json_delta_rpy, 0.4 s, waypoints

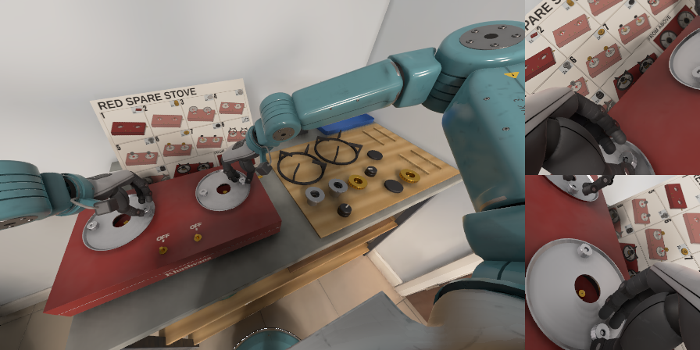R 512 -107 917, 2 -7 -100, 72 70 -3, 22, tips 15 28 124, 24 65 126, 6 65 125. L 513 142 924, 2 -10 -99, -97 24 -4, 21, tips 15 -29 124, 24 -65 125, 6 -65 125. Base. Head -23 46. Camera 179 -31 1275, 64 -27 -72, -39 -92 0

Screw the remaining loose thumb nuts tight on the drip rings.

{"right": {"position": {"x": 0.2, "y": -0.1, "z": -0.3}, "thumb": {"thumb_x": 0.0, "thumb_y": 0.6, "thumb_z": -0.2}, "index": {"index_x": 0.0, "index_y": -0.1, "index_z": 0.0}, "middle": {"middle_x": 0.2, "middle_y": -0.2, "middle_z": 0.1}}, "left": {"position": {"x": 0.8, "y": 1.2, "z": -6.4}, "rotation": {"roll": 1.5, "pitch": 3.7, "yaw": 48.5}, "grip": 0.21, "thumb": {"thumb_x": -0.5, "thumb_y": 0.0, "thumb_z": 0.3}, "index": {"index_x": -0.1, "index_y": 0.6, "index_z": 0.2}, "middle": {"middle_x": 0.0, "middle_y": 0.4, "middle_z": -0.1}}, "base": {"forward": 0.0, "left": -0.1, "turn_left": 0.0}, "head": {"pan": 0.1, "tilt": 0.0}}
